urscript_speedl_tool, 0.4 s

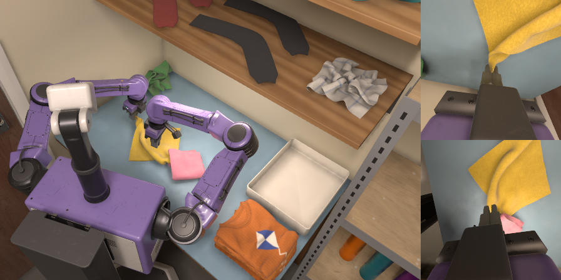R -169 1080 890, -14 99 6, 39 0 92, 5. L -290 1138 1089, -22 96 15, -56 0 -83, 3. Base. Camera 1189, 3 76 65, 100 -4 0

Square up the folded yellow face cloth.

speedl(in_tool([0.116, -0.044, 0.102, 0.04, 0.08, -0.12]), a=5) # right
rq_move(255) # right
speedl(in_tool([-0.009, -0.002, 0.000, -0.02, 0.21, -0.10]), a=5) # left
rq_move(248) # left
set_base([0.000, 0.000, 0.000])
